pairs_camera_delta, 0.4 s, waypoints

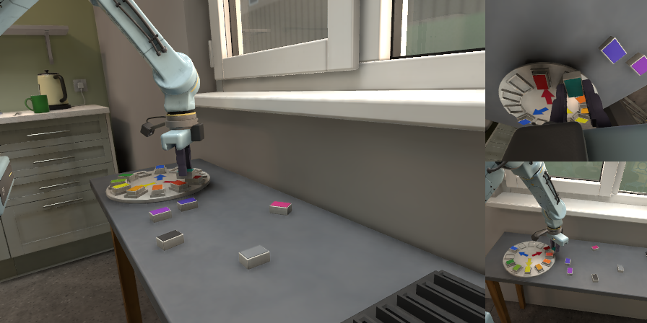R -124 12 739, 6 97 24, -15 24 -96, 23. Camera 245, -7 -97 -24

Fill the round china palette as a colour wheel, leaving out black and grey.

position x=-65 y=-13 z=+70 rotation rx=+1.2 ry=+17.4 rz=+4.1 grip=-4
